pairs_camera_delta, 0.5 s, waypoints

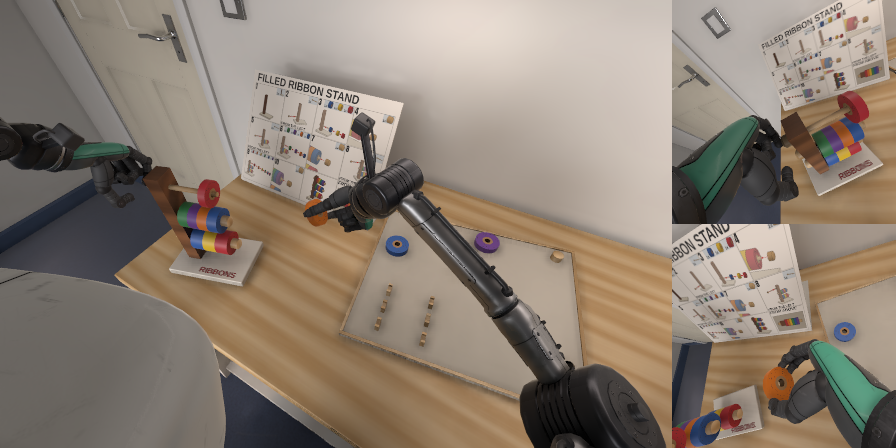R -30 -24 623, -81 25 54, 54 -8 84, 45, tips 15 16 124, 24 76 125, 6 76 126, -10 43 56, -22 41 51. L -368 -57 617, 21 70 68, -24 72 -66, 19, tips 17 -24 106, 17 -71 108, 6 -44 74, -10 -40 66, -22 -39 59. Base. Camera 601, -4 -69 -72

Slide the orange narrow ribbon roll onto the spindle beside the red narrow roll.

R: position x=-97 y=-17 z=-23 rotation rx=+3.8 ry=-15.1 rz=+14.9 grip=-15 thumb thumb_x=+1 thumb_y=+18 thumb_z=-3 index index_x=-1 index_y=-9 index_z=-1 middle middle_x=+0 middle_y=-9 middle_z=-2 ring ring_x=+0 ring_y=+0 ring_z=+0 little little_x=+0 little_y=+0 little_z=+0 | L: position x=+0 y=+0 z=+0 grip=-1 thumb thumb_x=+0 thumb_y=+0 thumb_z=+0 index index_x=+0 index_y=+0 index_z=-1 middle middle_x=+0 middle_y=+0 middle_z=+0 little little_x=+1 little_y=+1 little_z=+0 | base forward=+0 left=+0 turn_left=+0.0
